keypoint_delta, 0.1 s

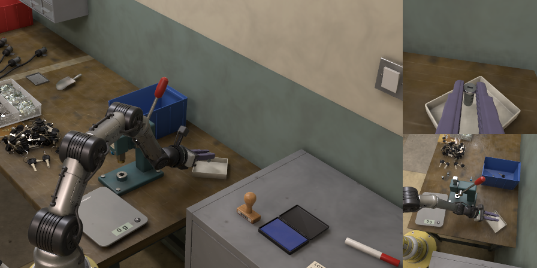R 61 1126 1610, 65 39 65, 71 0 -70, 15. Camera 1186, 2 55 84, 100 -3 0

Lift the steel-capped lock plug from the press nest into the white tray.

R504500506512500489490500510
